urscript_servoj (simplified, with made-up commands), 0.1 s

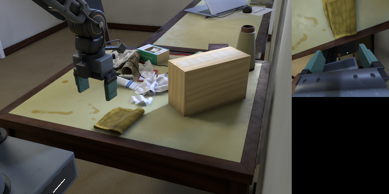R joints -77 14 119 0 47 -3, 148 373 863, 0 0 -100, 98 -18 0, 90. Torso joints 393. Camera 578 -276 1256, -35 80 -48, 92 38 -4
servoj([-1.3397, 0.2412, 2.0720, -0.0023, 0.8234, -0.0450])
rq_move(12)
set_torso([0.393])

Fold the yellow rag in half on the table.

halt
